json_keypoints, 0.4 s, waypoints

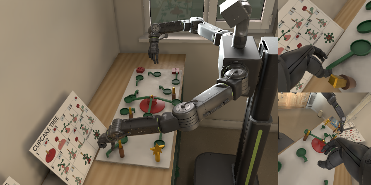R 503 -218 214, -8 4 -100, -1 100 4, 27, tips 13 19 105, 20 59 105, 5 59 105, -9 34 56, -18 33 50. L 650 421 70, 0 0 -100, -95 32 0, 36, tips 12 -15 105, 20 -63 105, 5 -64 105, -8 -34 55, -18 -33 50. Base. Camera 249 1221 991, 22 -79 -57, -97 -21 -8
{"right": {"points": [512.8, -222.3, 333.9, 503.3, -241.8, 213.5, 502.9, -194.5, 215.2], "thumb": [12.7, 19.5, 104.6], "index": [20.1, 59.3, 105.5], "middle": [5.5, 59.5, 105.3], "ring": [-8.5, 33.9, 55.7], "little": [-17.6, 33.2, 50.0]}, "left": {"points": [650.1, 420.8, 190.2, 623.9, 429.5, 70.2, 676.8, 411.6, 70.3], "thumb": [12.4, -15.1, 104.6], "index": [20.0, -63.4, 105.1], "middle": [4.8, -63.8, 105.3], "ring": [-8.3, -33.9, 55.5], "little": [-18.1, -32.9, 49.9]}, "base": [0.0, 0.0, 0.000]}

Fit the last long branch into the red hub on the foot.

{"right": {"points": [512.7, -222.6, 333.9, 503.2, -241.7, 213.5, 502.8, -194.6, 215.3], "thumb": [12.9, 19.9, 104.5], "index": [20.1, 59.0, 105.4], "ring": [-8.6, 33.9, 55.8], "little": [-17.3, 33.3, 50.0]}, "left": {"points": [650.4, 419.1, 190.2, 624.1, 427.8, 70.1, 677.2, 409.9, 70.2], "thumb": [12.3, -15.2, 104.6], "index": [20.0, -64.0, 105.1], "ring": [-8.3, -33.8, 55.6], "little": [-17.8, -33.1, 49.3]}, "base": [0.1, 0.0, 0.000]}
